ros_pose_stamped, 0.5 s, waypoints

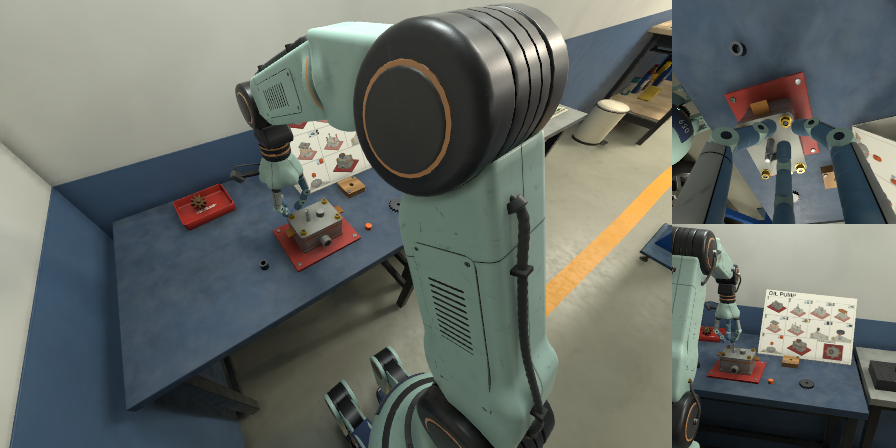R 473 30 120, -2 -1 -100, 70 -72 -1, 21, tips 0 -19 147, 16 9 147, -16 9 147. Camera 47 167 554, 55 -36 -76, -55 -84 0
pose: {position: {x: 0.4734, y: 0.0296, z: 0.1201}, orientation: {x: 0.926, y: 0.377, z: -0.012, w: 0.002}}
gripper: {position: 0.0213}
thumb: {thumb_x: 0.0000, thumb_y: -0.0187, thumb_z: 0.1469}
index: {index_x: 0.0161, index_y: 0.0093, index_z: 0.1470}
middle: {middle_x: -0.0163, middle_y: 0.0092, middle_z: 0.1467}

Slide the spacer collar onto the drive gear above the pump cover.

pose: {position: {x: 0.4462, y: 0.0935, z: 0.1146}, orientation: {x: 0.859, y: 0.512, z: -0.006, w: -0.001}}
gripper: {position: 0.0351}
thumb: {thumb_x: 0.0000, thumb_y: -0.0254, thumb_z: 0.1469}
index: {index_x: 0.0219, index_y: 0.0132, index_z: 0.1470}
middle: {middle_x: -0.0221, middle_y: 0.0131, middle_z: 0.1467}
